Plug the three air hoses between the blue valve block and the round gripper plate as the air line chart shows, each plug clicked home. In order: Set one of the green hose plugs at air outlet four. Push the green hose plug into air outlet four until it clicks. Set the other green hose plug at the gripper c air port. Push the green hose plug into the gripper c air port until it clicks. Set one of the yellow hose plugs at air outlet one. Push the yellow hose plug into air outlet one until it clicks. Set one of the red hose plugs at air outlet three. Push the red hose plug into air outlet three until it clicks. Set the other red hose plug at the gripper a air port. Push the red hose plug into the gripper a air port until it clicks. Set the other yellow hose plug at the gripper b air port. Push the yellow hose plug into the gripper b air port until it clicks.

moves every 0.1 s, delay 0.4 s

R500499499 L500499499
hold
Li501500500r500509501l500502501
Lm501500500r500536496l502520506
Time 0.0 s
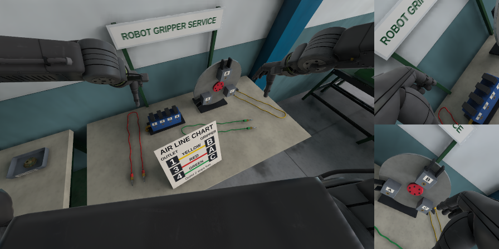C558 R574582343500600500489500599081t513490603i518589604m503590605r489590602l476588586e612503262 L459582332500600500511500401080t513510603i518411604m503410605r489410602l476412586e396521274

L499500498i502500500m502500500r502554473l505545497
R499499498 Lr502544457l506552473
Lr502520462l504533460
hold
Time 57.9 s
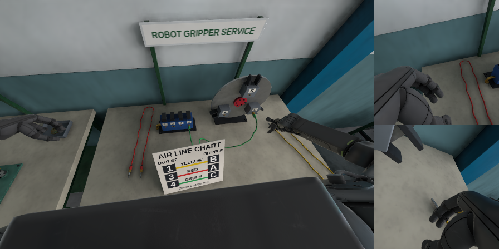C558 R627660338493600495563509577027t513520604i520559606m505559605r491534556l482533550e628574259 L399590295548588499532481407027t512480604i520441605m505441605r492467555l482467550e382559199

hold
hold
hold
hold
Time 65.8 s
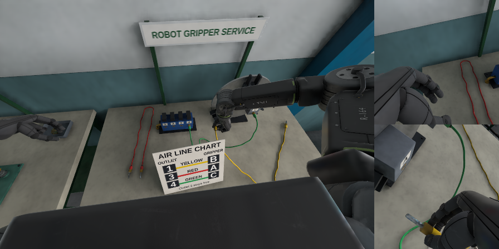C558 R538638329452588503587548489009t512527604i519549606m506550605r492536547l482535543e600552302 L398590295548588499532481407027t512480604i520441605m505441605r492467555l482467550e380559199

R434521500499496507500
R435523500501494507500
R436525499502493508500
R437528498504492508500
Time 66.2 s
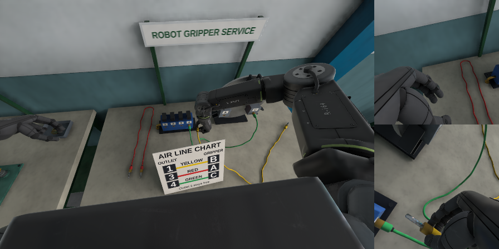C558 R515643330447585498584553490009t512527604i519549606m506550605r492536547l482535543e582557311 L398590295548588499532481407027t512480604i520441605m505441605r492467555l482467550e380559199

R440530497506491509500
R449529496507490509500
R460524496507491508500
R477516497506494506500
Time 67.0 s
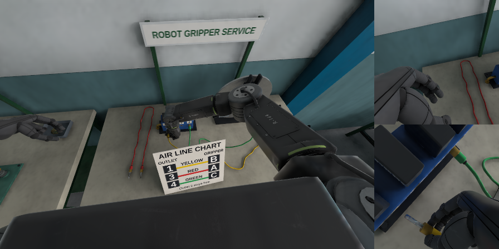C558 R476660329435576493575565508009t512527604i519549606m506550605r492536547l482535543e551574312 L399590295548588499532481407027t512480604i520441605m505441605r492467555l482467550e381559199

hold
R502500502
R504500505
R506500507
R506500508
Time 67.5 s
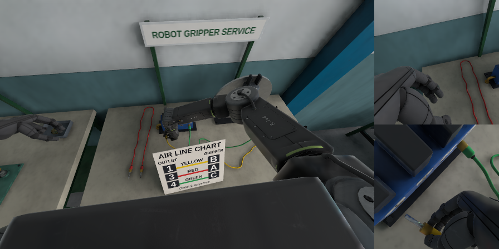C558 R474661329434574494574567511009t512527604i519549606m506550605r492536547l482535543e549576312 L399590295548588499532481407027t512480604i520441605m505441605r492467555l482467550e380559199

R505500507
R502499506
R500499505500502500500
R498499505500505500500
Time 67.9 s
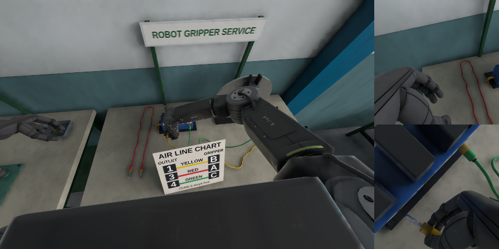C558 R475662331433574494574567511009t512527604i519549606m506550605r492536547l482535543e549576312 L399590295548588499532481407027t512480604i520441605m505441605r492467555l482467550e380559199

R496499505499509500500
R495499505499511500500
R496499505499509500500
R498499507
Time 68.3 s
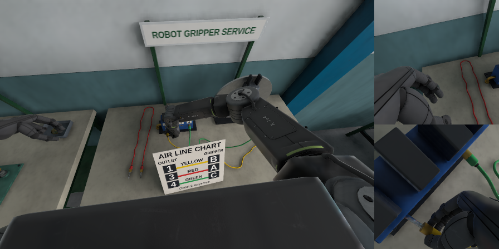C558 R476662333433574494574567510009t512527604i519549606m506550605r492536547l482535543e549576312 L399590295548588499532481407027t512480604i520441605m505441605r492467555l482467550e380559199

R500499508
R500499509
R500499508
Rt505519493i499489495r500501500
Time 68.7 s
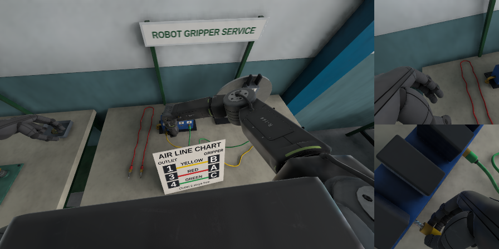C558 R474662335433574500574567501009t512527604i519549606m506550605r492536547l482535543e547577311 L399590295548588499532481407027t512480604i520441605m505441605r492467555l482467550e380559199

hold
hold
hold
R500499501t502510497i499495498m499495498
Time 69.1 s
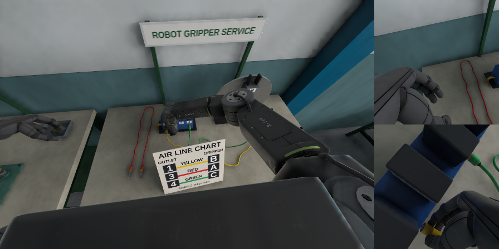C558 R474662338433575501575567500009t512527604i519549606m506550605r492536547l482535543e545578311 L399590295548588499532481407027t512480604i520441605m505441605r492467555l482467550e380559200

R500500498t499500500i499500500m500499500
R500500492500499500500t500499500i500501500m500501500
R501500485500498500500t500499500i500501500m500502500
R501500479500497500500t500498500i500502500m500502500
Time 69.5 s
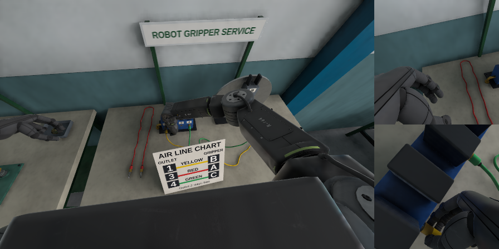C558 R474662338433575501575567500009t512527604i521548605m506550605r492536547l482535543e545578311 L399590295548588499532481407027t512480604i520441605m505441605r492467555l482467550e380559200

R502499478501497500500t500498500i500503500m500503500
R503499484i500503500
R502499491500498500500
Ri500502500m500501500r500500502l500500502
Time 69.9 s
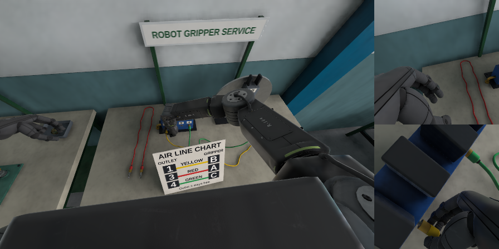C558 R474662335433575500575567501013t512525604i521550605m505552605r492536547l482535543e546577310 L399590295548588499532481407027t512480604i520441605m505441605r492467555l482467550e380559199

Rt501500500i499502500m500501500r500498505l500498504
Rr500499503l500499503
Rr500498505l501498504
Rt500505500i500495500m500495500r500499505l501499504
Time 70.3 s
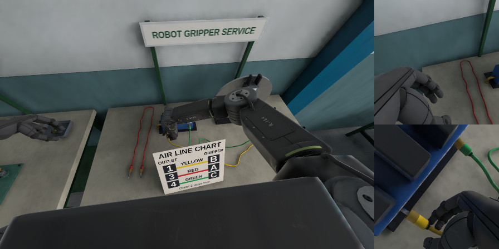C558 R474662330433575499575567504018t512523604i521554605m505554605r492536547l482535543e548577312 L399590295548588499532481407027t512480604i520441605m505441605r492467555l482467550e380559199

Rt500505500
R501499499t500505500i500495500m500495500
Rt500504500i500494500m500495500
Rt500504500i500495500m500495500
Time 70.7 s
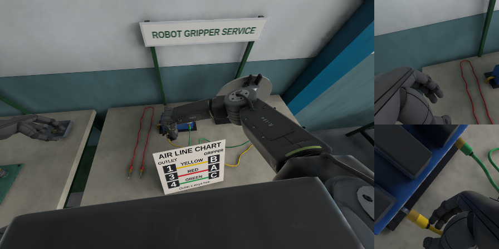C558 R474662330434575498575566504019t512523604i520555605m505555605r492534553l482533548e548577311 L399590295548588499532481407027t512480604i520441605m505441605r492467555l482467550e380559199

Rt500504500i500494500m500495500
R501499500t500504500i500494499m500495500
R501499501t500505500i500498500m500495500
R501499504t500505500m500494500
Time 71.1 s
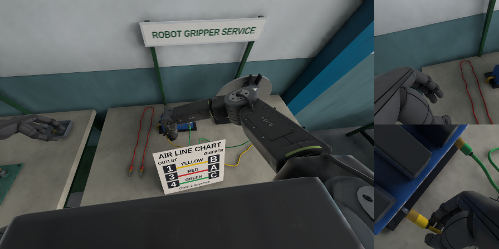C558 R474662330434575498575566504006t512529604i520548606m505548605r492534556l482533550e548577311 L399590295548588499532481407027t512480604i520441605m505441605r492467555l482467550e380559199

R500499508t500507500i499500499m500493499
R500499511t501508498i499494498m499495497
R500499513t503520492i497487496m498489494r500500498l500500498
R500499515t505532485i495481493m497483490
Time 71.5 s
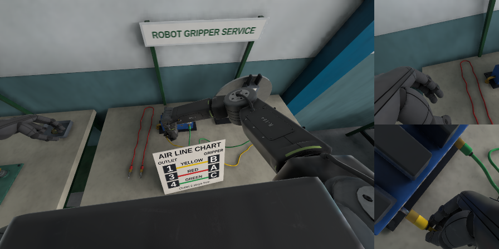C558 R474662330434575498575566504000t512532605i521546606m506544606r492534556l482533550e548577311 L399590295548588499532481407027t512480604i520441605m505441605r492467555l482467550e380559199

R499499516t506534483i494480491m498482490r500500497
R499499516l501500498
R499499513r500500498
Rr500500498l501500498
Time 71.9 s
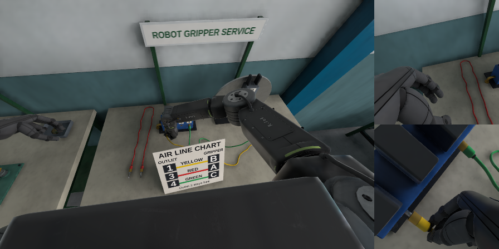C557 R474662333434575497575566503000t510534605i520545606m505542606r492534555l482533549e547578312 L398590295548588499532481407027t512480604i520441605m505441605r492467555l482467550e380559200

Rr500500498l500500498
Rr500500498
Rr500500498l500500498
Rr500500498
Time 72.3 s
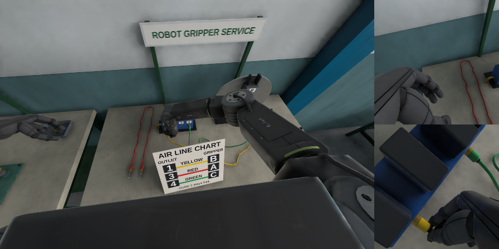C557 R473662335434575497575566503000t510534605i521544606m505542607r492534552l483533547e545578311 L398590295548588499532481407027t512480604i520441605m505441605r492467555l482467550e380559200

Rr500501498l500501498
hold
hold
R500498505r499501499l500501500
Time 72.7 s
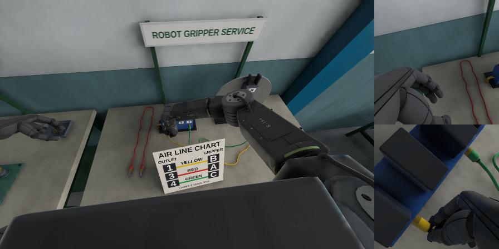C557 R473662336434575497575566503000t510534605i521544606m505542607r492534550l482533545e545578312 L398590296548588499532481407027t512480604i520441605m505441605r492467555l482467550e380559201

R500498501
R501498498l500501500
R501498495r500501499
R501498495
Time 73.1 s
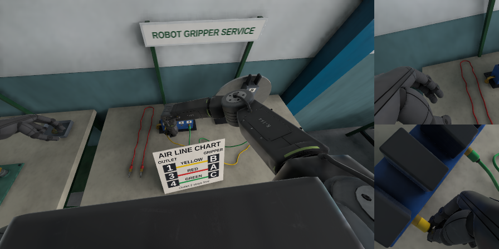C557 R473662336434575497575566503000t510534605i521544606m505542607r492535548l482534543e545578312 L398590296548588499532481407027t512480604i520441605m505441605r492467555l482467550e380559201

hold
hold
hold
R501499497
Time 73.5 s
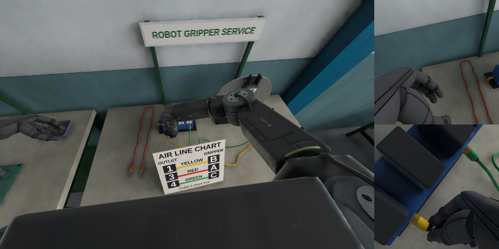C558 R474662334434575498575566503000t510534605i521544606m505542607r491536547l482535543e546577311 L398590295548588499532481407027t512480604i520441605m505441605r492467555l482467550e380559199

hold
Rt506533483 L502500498500501500500
R501498497t505524489i495487495m499489493r500500501l500500501 L510512499502510502500
R502498497t503504497i499500499m500504497r500497503l500500503 L521527501504520505500
Rt502488499i499512499m501516499r500498507l500499504 L530539501506529506500
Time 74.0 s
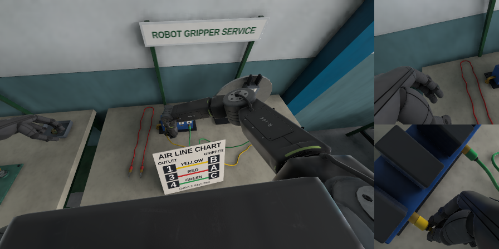C558 R474662333434575498575566503000t511534605i522545606m505542607r492536547l482535543e547577311 L399590295548588499532481407027t512480604i520441605m505441605r492467555l482467550e380559199

Rt502484499i500511498m501517499r500499504 L534545501507532507500
R504496499t500483500i499516499m501515500r500500503l500499502 L536548500508534507500
R507493500t500491500i499508499m500506500r500500502 L538549499508534507500
R513486499t500498500m500501500l500500501 L538550498509534507500
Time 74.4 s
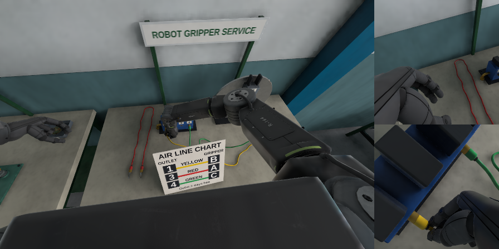C558 R474662333433575498575567503000t512535605i521546607m504544605r492534549l482535545e547577311 L402596295545589494520484403027t512480604i520441605m505441605r492467555l482467550e380559199

R520479496i500499500r500500502l500500501 L538551497509533506500
R528467493498498502500l500500501 L538551496509533506500
R535456491495495503500 L538551494509534506500
R542451490494491506500l501499502 L537549494509534507500
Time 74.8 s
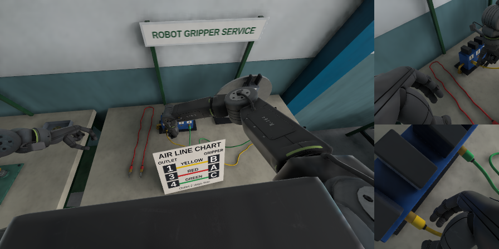C558 R475660333434575498575566504029t513518604i520560605m505560605r492534554l482534548e548576312 L413612296534593487482492402027t512480604i520441605m505441605r492467555l482467550e378556206

R547451490494487508500 L536548493509534506500
R551454491497484510500l501500501 L533546492509533506500e503510551
R554456492499482511500 L530544490509533506500e505516545
R556459492502480512500 L527541489509533505500
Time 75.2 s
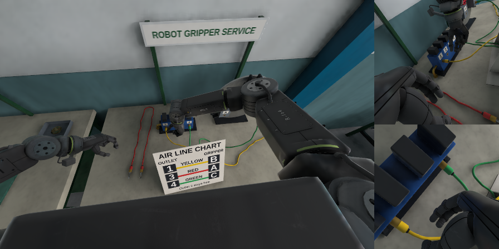C558 R484649331432573495573568504027t513519604i520559605m505559605r492534555l481534549e559570314 L425629294522596485446499416027t512480604i520441605m505441605r492467555l482467550e375554219

R557460492505479512500 L524538488510534505500
R558462491507478512500 L520534488510534505500
R558463491509478511500 L516530488510533504500
R559463491511478511500 L511524489508529504500
